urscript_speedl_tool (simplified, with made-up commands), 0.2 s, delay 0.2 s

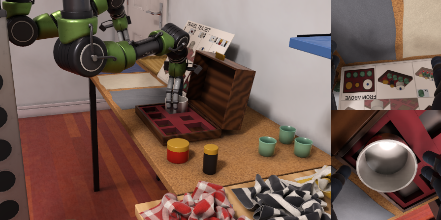R 50 421 1229, 0 100 0, -25 0 -97, 100, tips 0 -59 146, 12 58 147, -12 58 147. L -142 310 1494, 26 97 2, -10 0 99, 126, tips 0 75 145, 12 -74 147, -12 -74 147. Base. Camera 1263, 1 35 94, 100 -3 0

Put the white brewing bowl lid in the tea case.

right: speedl(in_tool([0.017, 0.022, -0.141, 0.00, 0.00, -0.17]), a=5)
right: rq_move(51)
right: set_thumb([0.000, 0.000, 0.000])
right: set_index([0.000, 0.000, 0.000])
right: set_middle([0.000, 0.000, 0.000])
left: speedl(in_tool([0.000, 0.000, 0.000, 0.00, 0.00, 0.00]), a=5)
left: rq_move(0)
left: set_thumb([0.000, 0.000, 0.000])
left: set_index([0.000, 0.000, 0.000])
left: set_middle([0.000, 0.000, 0.000])
set_base([0.000, 0.000, 0.00])
